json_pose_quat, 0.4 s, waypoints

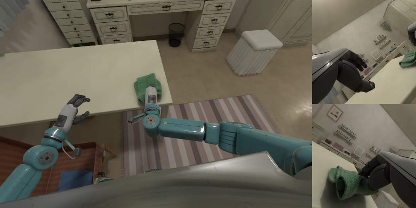R 525 -45 854, 68 -1 -73, 70 -26 66, 0, tips 3 41 121, 22 51 124, 4 62 127. L 451 231 916, 71 -29 -64, -60 24 -77, 44, tips 15 -17 125, 21 -76 126, 4 -76 126. Base. Head -10 58. Camera 122 -12 1392, 52 -9 -85, -17 -99 0
{"right": {"position": [0.525, -0.045, 0.854], "rotation": [0.227, 0.739, 0.565, 0.290], "gripper": 0.000, "thumb": [0.003, 0.041, 0.121], "index": [0.022, 0.051, 0.124], "middle": [0.004, 0.062, 0.127]}, "left": {"position": [0.451, 0.231, 0.916], "rotation": [0.234, -0.506, 0.752, -0.353], "gripper": 0.044, "thumb": [0.015, -0.017, 0.125], "index": [0.021, -0.076, 0.126], "middle": [0.004, -0.076, 0.126]}, "base": [0.000, 0.000, 0.000], "head": [-0.173, 1.012]}

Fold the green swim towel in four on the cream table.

{"right": {"position": [0.509, -0.044, 0.834], "rotation": [0.256, 0.711, 0.576, 0.312], "thumb": [0.019, 0.076, 0.103], "index": [0.019, 0.031, 0.113], "middle": [0.005, 0.042, 0.117]}, "head": [-0.173, 1.011]}
